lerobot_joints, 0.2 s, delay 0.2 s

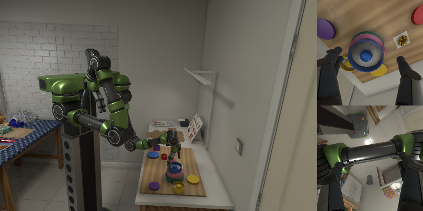R joints -3 76 129 -2 114 2, 272 -206 1459, 0 0 -100, 100 0 0, 126, tips 0 -75 146, 12 74 147, -12 74 147. L joints 7 10 109 -40 -106 -119, 505 340 954, -2 -1 -100, 9 100 -1, 126, tips 0 73 146, 12 -72 147, -12 -71 147. Torso joints 668. Base. Camera 1042 -834 1742, -49 83 -27, 85 52 4
{"right_j1.pos": -3.3, "right_j2.pos": 76.5, "right_j3.pos": 129.4, "right_j4.pos": -2.3, "right_j5.pos": 114.2, "right_j6.pos": 1.6, "right_grip.pos": 100, "right_thumb_x.pos": 0.0, "right_thumb_y.pos": -74.8, "right_thumb_z.pos": 145.6, "right_index_x.pos": 11.5, "right_index_y.pos": 73.6, "right_index_z.pos": 146.7, "right_middle_x.pos": -11.5, "right_middle_y.pos": 73.6, "right_middle_z.pos": 146.7, "left_j1.pos": 7.0, "left_j2.pos": 10.4, "left_j3.pos": 108.6, "left_j4.pos": -40.2, "left_j5.pos": -105.6, "left_j6.pos": -118.5, "left_grip.pos": 100, "left_thumb_x.pos": 0.0, "left_thumb_y.pos": 73.5, "left_thumb_z.pos": 145.8, "left_index_x.pos": 11.5, "left_index_y.pos": -71.8, "left_index_z.pos": 146.8, "left_middle_x.pos": -11.5, "left_middle_y.pos": -71.4, "left_middle_z.pos": 146.6, "t1.pos": 667.5, "forward.pos": 0.0, "left.pos": 0.0, "turn_left.pos": 0.0}

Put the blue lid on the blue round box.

{"right_j1.pos": -3.3, "right_j2.pos": 76.5, "right_j3.pos": 129.4, "right_j4.pos": -2.3, "right_j5.pos": 114.2, "right_j6.pos": 1.6, "right_grip.pos": 100, "right_thumb_x.pos": 0.0, "right_thumb_y.pos": -74.8, "right_thumb_z.pos": 145.6, "right_index_x.pos": 11.5, "right_index_y.pos": 73.6, "right_index_z.pos": 146.8, "right_middle_x.pos": -11.5, "right_middle_y.pos": 73.6, "right_middle_z.pos": 146.8, "left_j1.pos": 20.1, "left_j2.pos": -0.4, "left_j3.pos": 120.7, "left_j4.pos": -43.7, "left_j5.pos": -111.9, "left_j6.pos": -112.7, "left_grip.pos": 100, "left_thumb_x.pos": 0.0, "left_thumb_y.pos": 73.4, "left_thumb_z.pos": 145.9, "left_index_x.pos": 11.5, "left_index_y.pos": -71.7, "left_index_z.pos": 146.9, "left_middle_x.pos": -11.5, "left_middle_y.pos": -71.7, "left_middle_z.pos": 146.5, "t1.pos": 667.5, "forward.pos": 0.0, "left.pos": 0.1, "turn_left.pos": 0.0}
